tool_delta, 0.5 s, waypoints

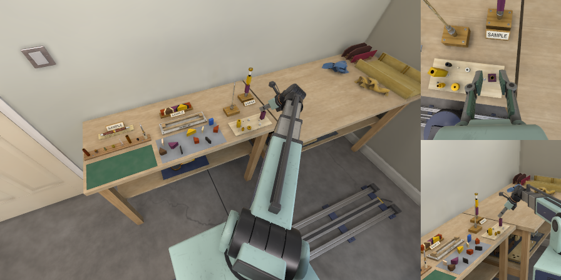R 306 738 791, -30 81 50, 86 0 52, 34. Camera 838, 0 80 61, 100 0 0

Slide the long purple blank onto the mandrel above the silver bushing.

R479502529499499500500
